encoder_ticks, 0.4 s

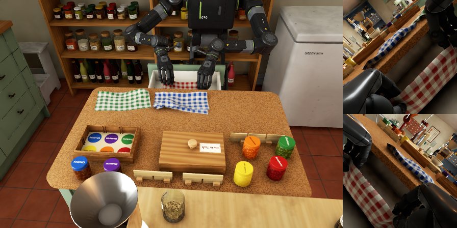R joints 53 50 -45 108 39 -53 30, 596 -207 824, 31 10 -95, 89 31 33, 0, tips 15 45 122, 24 56 125, 5 55 125, -13 50 122, -28 52 109. L joints 72 17 -74 93 19 -65 60, 605 -48 806, 30 -11 -95, -90 31 -32, 0, tips 15 -45 122, 19 -58 126, 3 -57 125, -13 -51 122, -27 -53 109. Torso joints 191. Base. Camera 1715 -55 1590, -75 -10 -66, -11 99 -3
2650,2614,1530,3274,2494,1445,2393,0,15,45,122,24,56,125,5,55,125,-13,50,122,-28,52,109,2869,2237,1201,3109,2260,1308,2730,0,15,-45,122,19,-58,126,3,-57,125,-13,-51,122,-27,-53,109,191,0,0,2048

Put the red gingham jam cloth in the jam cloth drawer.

2613,2628,1532,3300,2471,1455,2415,0,19,69,110,20,40,118,5,48,121,-13,50,122,-28,52,109,2848,2243,1195,3129,2244,1299,2742,0,19,-67,110,20,-40,118,4,-49,122,-13,-51,122,-27,-53,109,191,0,0,2048
